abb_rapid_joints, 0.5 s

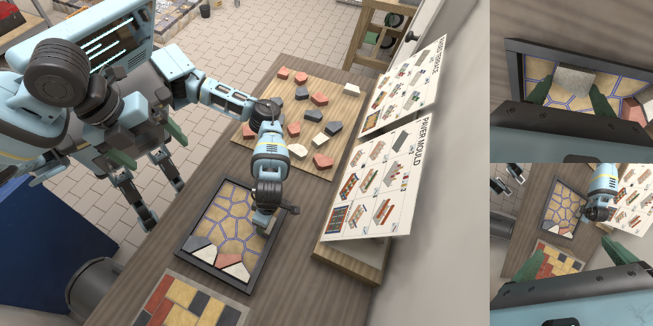R joints 157 8 -77 61 -62 102 -89, 471 12 495, 19 31 -93, 39 85 36, 110. L joints 104 33 -74 79 -101 97 69, 593 217 56, 0 0 -100, 42 -91 0, 70. Torso joints 413. Base. Camera 833 -44 927, -45 34 -83, 62 79 -1
T_ROB_R: MoveAbsJ [156.8,8.5,-77.0,61.1,-61.8,101.7,-89.3], vmax, fine, tool0;
T_ROB_R: g_MoveTo 110.0;
T_ROB_L: MoveAbsJ [104.1,33.0,-74.5,79.0,-101.4,96.6,69.0], vmax, fine, tool0;
T_ROB_L: g_MoveTo 70.0;
Set_torso [413.4];
Set_base [0.0,0.0,0.0];

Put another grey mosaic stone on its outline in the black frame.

T_ROB_L: MoveAbsJ [104.2,33.0,-74.5,79.0,-101.4,96.6,69.3], vmax, fine, tool0;
T_ROB_L: g_MoveTo 85.4;
Set_base [0.0,0.1,0.0];
